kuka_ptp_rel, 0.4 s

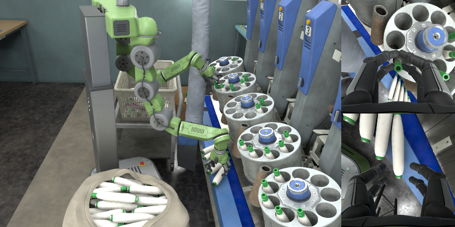R joints 35 1 12 74 41 -102 47, 427 -391 547, 14 11 -98, 62 -79 0, 52, tips 18 -34 146, 18 34 147, -18 34 147, -18 -34 147. L joints -25 -3 42 86 126 100 -64, 623 59 863, 72 11 -68, 47 -80 37, 0, tips 18 7 143, 18 -5 142, -18 -14 146, -18 15 146. Torso joints 582. Base. Camera -273 -1361 1566, 33 80 -50, 93 -37 3

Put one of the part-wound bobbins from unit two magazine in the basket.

R: GRIP(52.0)
L: PTP_REL {A1 -3.98, A2 6.31, A3 13.41, A4 -10.36, A5 -19.00, A6 23.42, A7 -17.48}
L: SET_thumb({thumb_x 0.0, thumb_y -6.5, thumb_z -2.8})
L: SET_index({index_x 0.0, index_y 9.2, index_z -5.0})
L: SET_middle({middle_x 0.0, middle_y 8.7, middle_z -4.8})
L: SET_ring({ring_x 0.0, ring_y -8.7, ring_z -4.7})
